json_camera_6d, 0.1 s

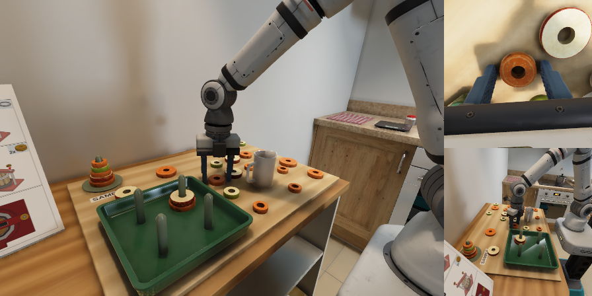R -15 81 586, -3 94 34, 99 -1 13, 57. Base. Camera 306, 4 -94 -34
{"arm": {"position": [-0.015, 0.081, 0.586], "rotation": [-0.131, -0.341, 0.931, 0.991, -0.013, 0.135], "gripper": 0.057}, "base": [0.000, 0.000, 0.000]}

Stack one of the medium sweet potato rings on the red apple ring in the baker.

{"arm": {"position": [-0.015, 0.081, 0.586], "rotation": [-0.131, -0.341, 0.931, 0.991, -0.013, 0.135], "gripper": 0.044}, "base": [0.000, 0.000, 0.000]}
